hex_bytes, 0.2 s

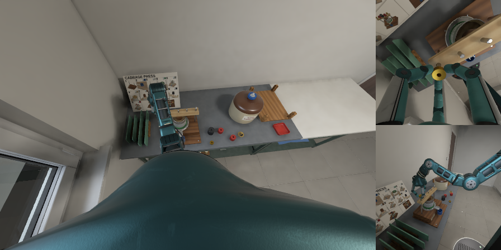R -184 659 493, 0 100 0, 55 0 -83, 27, tips 0 -21 152, 19 11 152, -20 11 152. Base. Camera 913, 0 87 50, 100 0 0

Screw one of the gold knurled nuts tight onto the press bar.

7FE8077F77F87EE2F3CBF8007D880480D8148067E7814805800800800
